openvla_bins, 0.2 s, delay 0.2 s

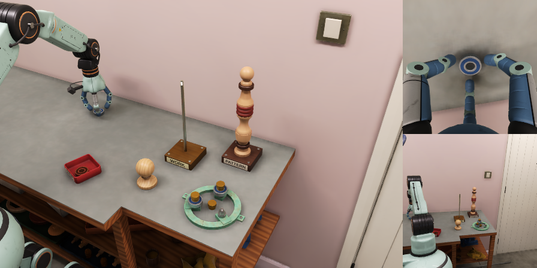R -409 -102 1458, 2 82 57, -23 -55 80, 54, tips 0 -35 147, 31 18 146, -30 17 147. Base. Camera 1496, -2 -82 -57

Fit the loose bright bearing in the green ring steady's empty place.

128 128 129 128 128 128 97 128 128 128 128 128 128 128 128 128 128 128 128
